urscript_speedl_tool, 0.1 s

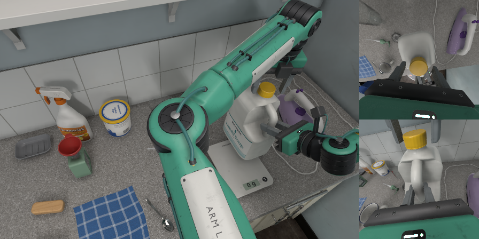R 288 579 449, -48 44 76, 85 0 53, 24. L 268 479 504, 0 100 0, 100 0 2, 72. Camera 1717, 2 78 63, 100 -3 0

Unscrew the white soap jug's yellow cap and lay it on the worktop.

speedl(in_tool([0.000, 0.000, 0.000, 0.00, 0.00, 0.00]), a=5) # right
rq_move(255) # right
speedl(in_tool([-0.002, 0.001, 0.019, 0.00, 0.00, 0.00]), a=5) # left
rq_move(89) # left
